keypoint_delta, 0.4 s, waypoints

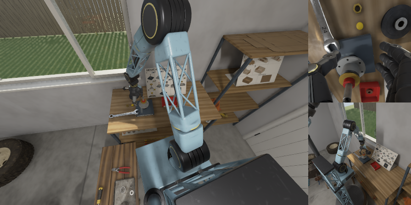R -155 741 595, 1 100 2, 12 -2 99, 97, tips 0 -59 176, 30 55 178, 0 61 178, -30 55 178. Camera 854, 0 80 60, 100 0 0

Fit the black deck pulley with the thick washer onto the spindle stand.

R453521571493500469501500529t500485500i500515500m500514500r500516500
